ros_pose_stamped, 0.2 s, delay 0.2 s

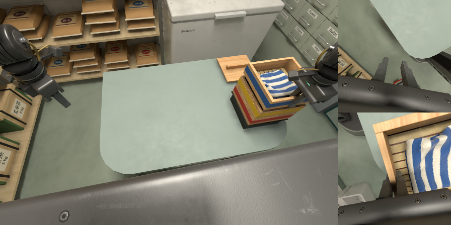R 340 -503 215, 0 0 -100, 100 -1 0, 10. L 460 280 261, 0 -1 -100, -76 -64 0, 31. Camera 115 -13 687, 48 -9 -87, -18 -98 0
right_pose: {position: {x: 0.3397, y: -0.5033, z: 0.2154}, orientation: {x: 0.710, y: 0.704, z: 0.000, w: 0.001}}
right_gripper: {position: 0.0099}
left_pose: {position: {x: 0.4601, y: 0.2800, z: 0.2612}, orientation: {x: 0.907, y: -0.421, z: 0.004, w: 0.004}}
left_gripper: {position: 0.0310}

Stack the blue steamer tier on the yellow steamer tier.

right_pose: {position: {x: 0.3389, y: -0.5020, z: 0.2123}, orientation: {x: 0.710, y: 0.704, z: 0.006, w: 0.002}}
right_gripper: {position: 0.0000}
left_pose: {position: {x: 0.4600, y: 0.2805, z: 0.2611}, orientation: {x: 0.907, y: -0.422, z: 0.004, w: 0.004}}
